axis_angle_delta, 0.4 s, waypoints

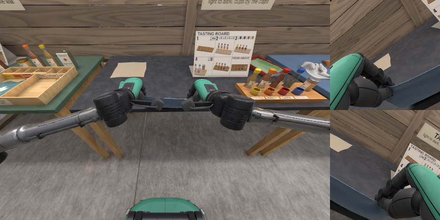R 498 -105 154, 48 18 -86, 87 0 49, 0, tips 14 43 124, 24 46 124, 6 49 126, -10 43 56, -22 41 51. L 507 95 153, 50 -5 -87, -87 0 -50, 0, tips 15 -42 125, 24 -49 125, 6 -46 125, -10 -43 56, -22 -42 51. Base. Head 0 38. Camera 152 0 448, 68 0 -73, 0 -100 0

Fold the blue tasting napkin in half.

right position: 3.9 0.0 -1.1; rotation: 0.00 1.00 0.00 7.3; thumb: 0.5 2.9 -1.5; index: -0.5 -1.3 -0.7; middle: -0.2 -1.7 -1.0; ring: -0.1 0.0 0.0; little: 0.0 0.0 0.0
left position: 3.1 0.1 -1.1; rotation: 0.00 1.00 0.00 7.5; thumb: 0.4 -3.2 -1.6; index: -0.5 1.6 -0.8; middle: -0.1 1.3 -0.8; ring: 0.0 0.0 0.0; little: 0.1 0.1 0.1
base: 0.0 0.0 0.0
